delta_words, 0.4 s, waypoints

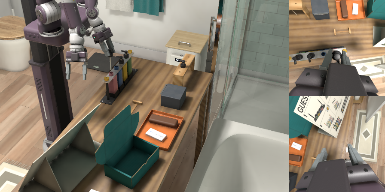R -331 1051 1540, -3 83 -55, -100 0 7, 69. L -186 1048 1766, 37 88 -30, -63 0 -78, 30. Base. Camera 2145, 0 60 80, 100 0 0

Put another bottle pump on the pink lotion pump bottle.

R near 1 L left 1 down 64 ccw 1 tipright 1 close 14 B500500500
